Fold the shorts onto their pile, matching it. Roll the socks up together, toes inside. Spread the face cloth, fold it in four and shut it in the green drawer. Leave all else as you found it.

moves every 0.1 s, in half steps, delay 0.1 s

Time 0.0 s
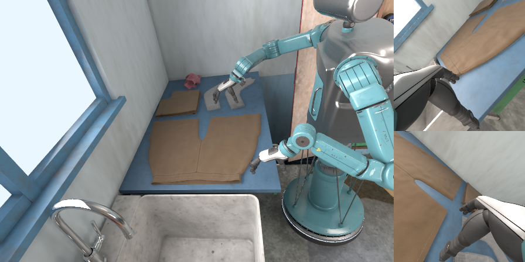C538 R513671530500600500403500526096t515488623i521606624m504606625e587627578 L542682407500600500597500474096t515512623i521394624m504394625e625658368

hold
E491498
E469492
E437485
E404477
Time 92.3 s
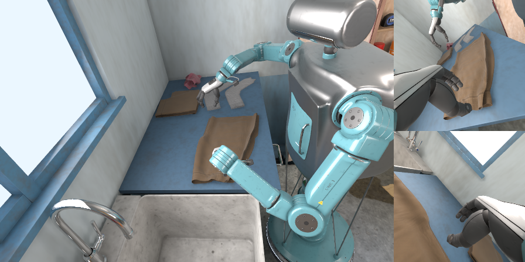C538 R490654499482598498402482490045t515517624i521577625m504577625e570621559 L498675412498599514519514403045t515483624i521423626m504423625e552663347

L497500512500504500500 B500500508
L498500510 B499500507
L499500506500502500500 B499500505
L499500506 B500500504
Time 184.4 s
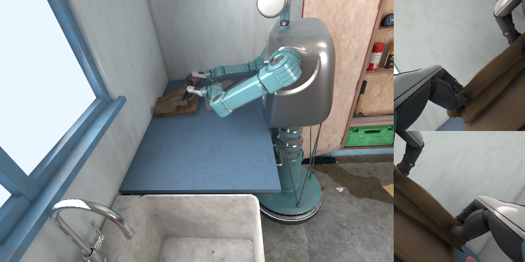C538 R459676605428569505431427505002t517533625i522551626m504549626e581664614 L453676561428569513567573487002t515467624i521450626m504450626e507644479

R517520498 L519520498501500502500
R514518498501500502500 L514518498
R514516498 L513516498
R513516500501500502500 L513516498501500502500
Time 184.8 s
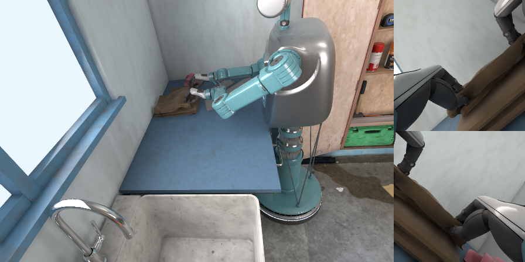C538 R462680605427568506432427505002t517533625i522551626m504549626e585667611 L456680560428568514567573488002t515467624i521450626m504450626e509647479

R511512499 L513514498
R508512498 L509512500
R504506500 L504508500
hold
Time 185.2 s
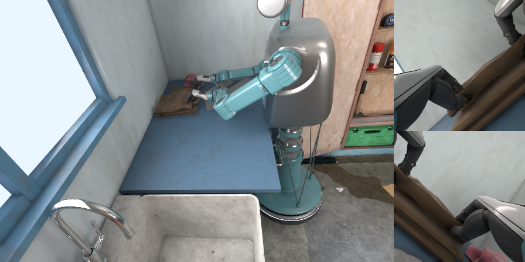C538 R464683605426567506433426505002t517533625i522551626m504549626e588668609 L459683560427567514566574488003t515467624i521450626m504450626e511648480

R500502500
hold
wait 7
R503496501 L504498500e495494504
R506492499 L509492500
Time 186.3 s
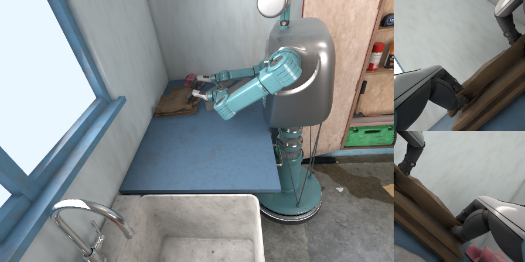C538 R465683605426567506433426505002t517533625i522551626m504549626e588669608 L459683560427567514566574488002t515467624i521450626m504450626e511649480

R509490500499500503500 L509490500
R511488499 L509488500
R511486499500500500500 L509486500
R509488500 L511486499
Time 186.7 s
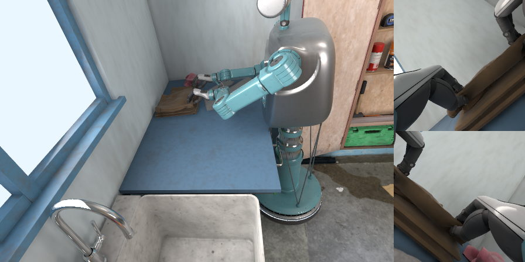C538 R467680605426567506434425505002t517533625i522551626m504549626e590668609 L461681560427567514566574488002t515467624i521450626m504450626e510648479

R509490500 L509488500
R509490500 L506490499
L504494498499498503500
L502498499
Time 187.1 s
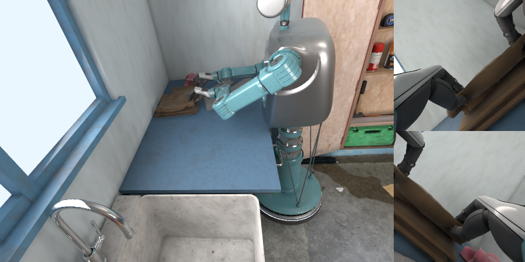C538 R468678605426567506433426505002t517533625i522551626m504549626e592668611 L463678560427567514566574488002t515467624i521450626m504450626e509647479

R500500500 L501500502500500500500
hold
L500500500
L502502499
R503506501 L504506498
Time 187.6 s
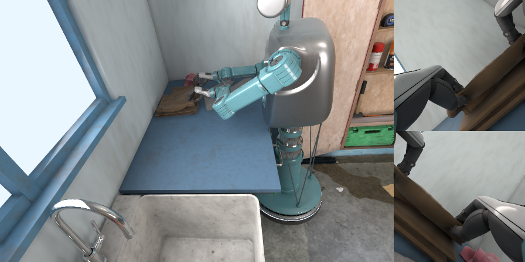C538 R468678605426567506433426505002t517533625i522551626m504549626e592667611 L463678560427567514566574488002t515467624i521450626m504450626e510647479

R504512500 L504510500
R506514499 L504514500
R506512499 L507514501
R507514501 L507514501
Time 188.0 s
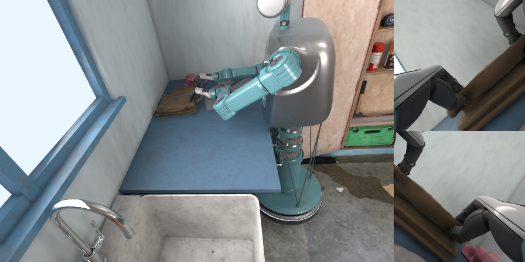C538 R469680605426567506433426505002t517533625i522551626m504549626e593668610 L463680560427567513566574488002t515467624i521450626m504450626e510648479

R505514502 L504512500
L503508501
hold
hold
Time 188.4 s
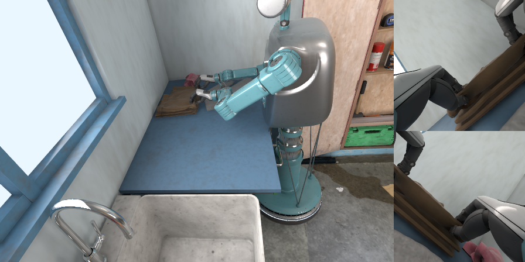C538 R470683605426567506433426505002t517533625i522551626m504549626e594669609 L465683560427567514566574488002t515467624i521450626m504450626e512649480

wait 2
Rt503537483i496475487m501488493 Lt505462482i497525486m501512492
Rt500520492i498492495m500501497 Lt502480493i499508496m500500497
R500498500t498498499i499513501m500512499 Lt501501499i500486501m500486500
Rt498490500i500518501m501517500 Lt500510500i500481501m498483500
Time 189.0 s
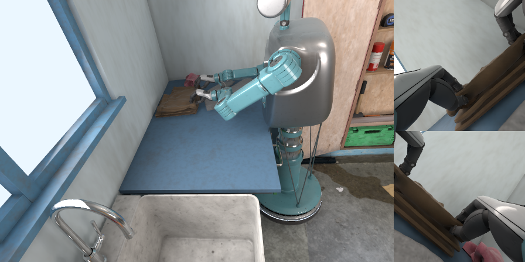C538 R470683605426567506433426505003t517534624i521553626m504552626e594669609 L465683560427567514566574488004t515467624i522448626m505447626e512649480

Rt498487500i500521499m501518499 Lt500513500i499478499m499482499
Rt498487500i500513498m500514500 L500498500i499486498m499489499
Rt500495500i500504499m500506500 Lt500504501i500496499m500496500
Rt500500501 Li500502500
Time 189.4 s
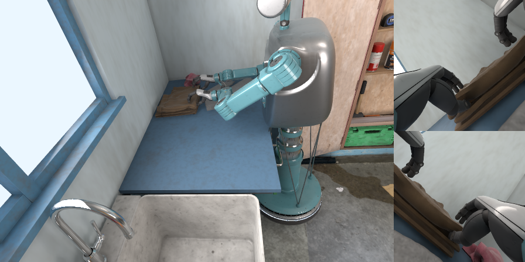C538 R470682605426567506433426505035t515522624i521573625m504571625e594669609 L465683560427567514566574488035t515478624i521427625m504428625e512649480

Rt500502500m500499500 Lt500499500
Rt500502500i500498500m500499500 Lm500501500
R500498500i500499500 L500498500
R500496500 L500496500
L500496500
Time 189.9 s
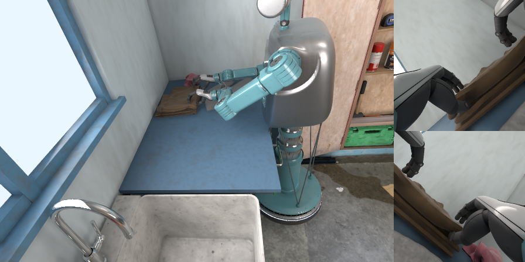C538 R470682605426567506433426505033t515523624i521570625m504571625e594669609 L465682560427567514566574488033t515477624i521430625m504429626e512649480

R500496500 L500496500
hold
R500496500 L500498500
L500496500
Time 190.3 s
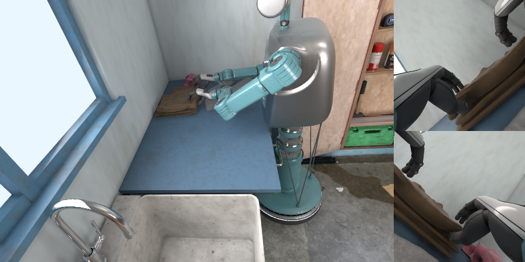C538 R470682605426567506433426505033t515523624i521570625m504571625e594669609 L465682560427567513566574488033t515477624i521430625m504429626e511649480

R500496500
L500498500
R500498500 L500498500
hold
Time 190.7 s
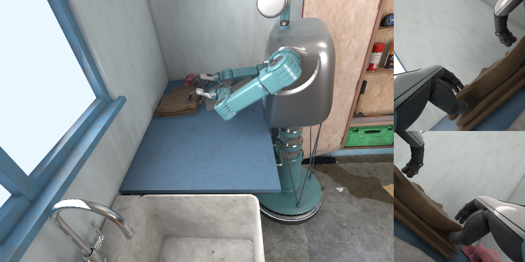C538 R470681605426567506433426505033t515523624i521570625m504571625e594668610 L465681560427567514566574488033t515477624i521430625m504429626e511649479

hold
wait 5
R506500499 L506500499
R512498497499500498500 L513500498499500498500
R514498498 L516498497
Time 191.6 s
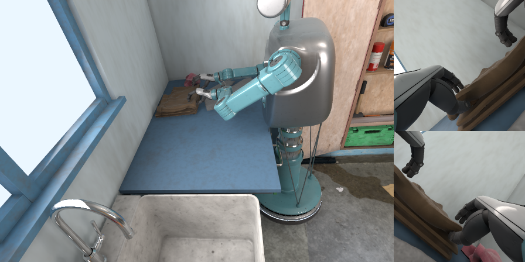C538 R471681605426567506433426505033t515523624i521570625m504571625e594669610 L465681560427567514566574488033t515477624i521430625m504429626e511649479

R516500497501500497500 L516498497499500498500
R519500498 L519498498500500496500e497498499
R521496497498500496500 L521498497500500496500
R523496498498500492500 L522496496499500494500
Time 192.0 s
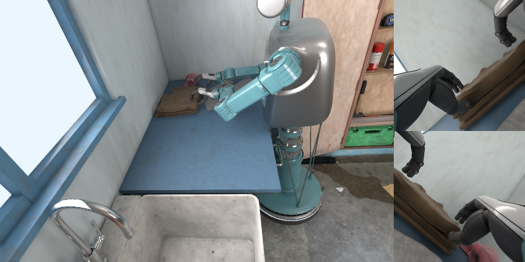C538 R474681604427568506432427505033t515523624i521570625m504571625e597668611 L469681559428568513567573488033t515477624i521430625m504429626e511649479

R525494497499500489500 L523494498497500490500
R525484497499500485500 L523484498497500484500
R523476498498500481500 L523476498496500482500
R522468496498500481500 L523470498496500482500
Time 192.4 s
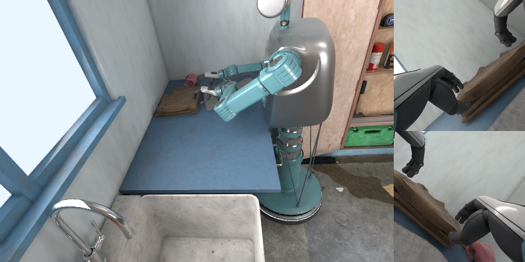C538 R480679604433574505426432506033t515523624i521570625m504571625e600664617 L474679559434574513573567487033t515477624i521430625m504429626e511649478

R525466497499502480500 L523466498496502482500
R523466498500502482500e490458545 L521466497496502482500e487484502
R521470497499500485500e491462537 L519470498497500484500
R513482498497500490500 L511482499
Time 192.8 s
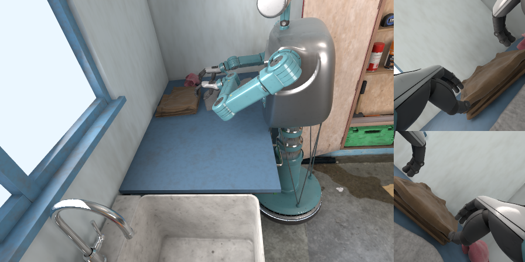C538 R485672603444582506418443507033t515523624i521570625m504571625e599656627 L479672558444582511581557484033t515477624i521430625m504429626e509647477

R504494498
hold
L500500500
B499501500
